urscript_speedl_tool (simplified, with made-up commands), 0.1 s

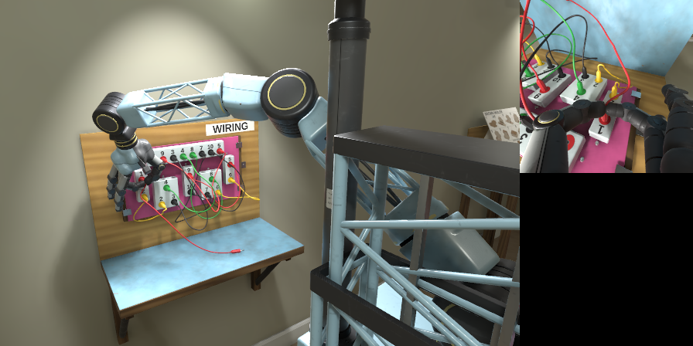R -362 346 1035, 3 86 51, -80 33 -51, 0, tips 0 -12 157, 30 101 173, 0 7 159, -30 101 173. Base. Camera 1342, 0 29 96, 100 1 0

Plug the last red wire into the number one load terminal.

speedl(in_tool([0.015, 0.001, -0.013, 0.00, 0.00, 0.00]), a=5)
rq_move(255)
set_thumb([0.000, -0.100, 0.040])
set_index([0.000, 0.087, -0.058])
set_middle([0.000, 0.135, 0.055])
set_ring([0.000, 0.088, -0.063])
set_base([0.000, 0.000, 0.00])
